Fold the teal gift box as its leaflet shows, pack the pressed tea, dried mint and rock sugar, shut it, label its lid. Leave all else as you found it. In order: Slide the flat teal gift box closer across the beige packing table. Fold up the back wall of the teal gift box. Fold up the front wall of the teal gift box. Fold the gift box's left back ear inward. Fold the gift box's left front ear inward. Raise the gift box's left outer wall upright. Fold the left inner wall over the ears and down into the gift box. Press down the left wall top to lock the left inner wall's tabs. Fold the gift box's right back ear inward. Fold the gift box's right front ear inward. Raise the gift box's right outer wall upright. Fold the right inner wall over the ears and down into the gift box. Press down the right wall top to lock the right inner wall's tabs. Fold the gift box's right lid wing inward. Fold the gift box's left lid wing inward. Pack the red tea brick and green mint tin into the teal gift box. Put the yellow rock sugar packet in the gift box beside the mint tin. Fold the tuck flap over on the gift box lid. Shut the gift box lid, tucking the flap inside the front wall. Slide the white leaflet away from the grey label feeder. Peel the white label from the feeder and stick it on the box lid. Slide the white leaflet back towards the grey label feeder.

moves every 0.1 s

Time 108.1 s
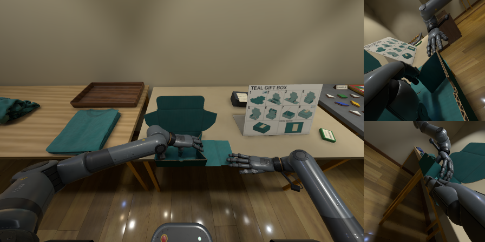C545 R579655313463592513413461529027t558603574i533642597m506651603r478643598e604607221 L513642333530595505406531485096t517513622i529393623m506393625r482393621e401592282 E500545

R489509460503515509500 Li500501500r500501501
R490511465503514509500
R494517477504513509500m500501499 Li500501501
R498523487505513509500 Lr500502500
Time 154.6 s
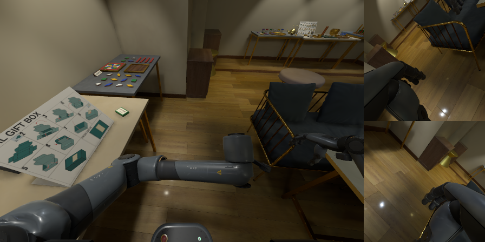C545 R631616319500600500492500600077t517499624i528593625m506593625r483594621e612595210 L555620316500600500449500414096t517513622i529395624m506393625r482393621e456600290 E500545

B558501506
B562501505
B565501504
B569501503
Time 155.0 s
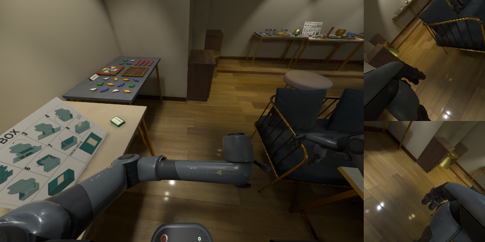C545 R631616319500600500492500600077t517499624i528593625m506593625r483594621e612595209 L555620315500600500449500414096t517513622i529395624m506393625r482393621e456600289 E500545

B571501502
B571501502
B573501501
B573501500
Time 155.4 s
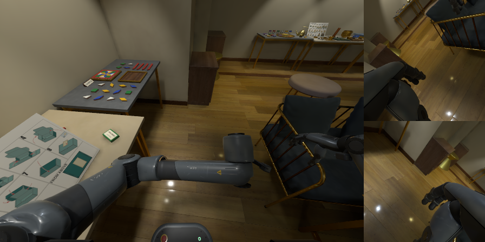C545 R631616319500600500492500600077t517499624i528593625m506593625r483594621e612595209 L555620315500600500449500414096t517513622i529395624m506393625r482393621e456600288 E500545

B571501499
B569501499
B566501499
B562501498
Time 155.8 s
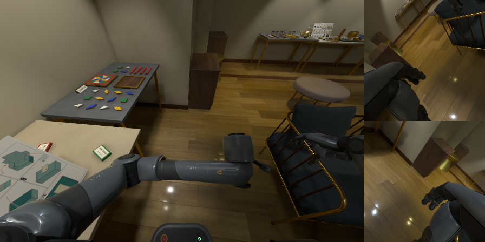C545 R631616319500600500492500600077t517499624i528593625m506593625r483594621e612595209 L555620315500600500449500414096t517513622i529395624m506393625r482393621e456600289 E500545

B557501498
B552501498
B547500498
B541500497
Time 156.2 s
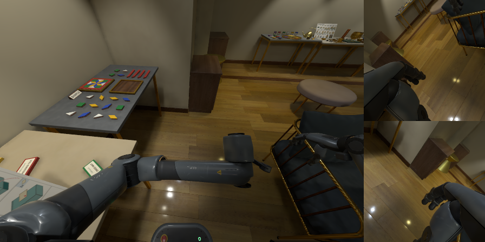C545 R631616319500600500492500600077t517499624i528593625m506593625r483594621e612595212 L555620315500600500449500414096t517513622i529395624m506393625r482393621e456600292 E500545

B534500498
B526500500
B519500500
B511500500
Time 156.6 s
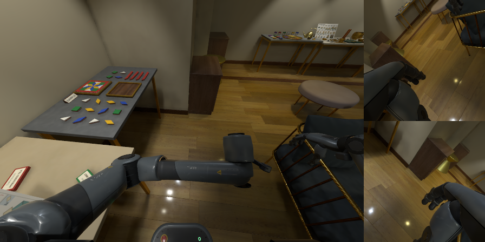C545 R631617318500600500492500600077t517499624i528593625m506593625r483594621e612595212 L555620315500600500449500414096t517513622i529395624m506393625r482393621e456600292 E500545

B504500501
B500500505
B501500513
B502500522
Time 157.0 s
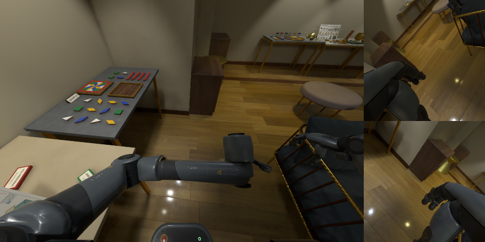C545 R631616319500600500492500600077t517499624i528593625m506593625r483594621e612595212 L555620316500600500449500414096t517513622i529395624m506393625r482393621e456600293 E500545

B502500530
R498500502 L499501502500499500500 B503501536
L499500500 B504501542
B504501547
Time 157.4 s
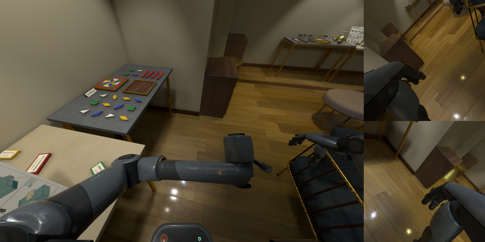C545 R630616319500600500492500600077t517499624i528593625m506593625r483594621e612595211 L555620315500600500450500413096t517513622i529395624m506393625r482393621e457600293 E500545

R500500501 B504501553
B504501558
R499500501 B505501563
L499499500 B506501569
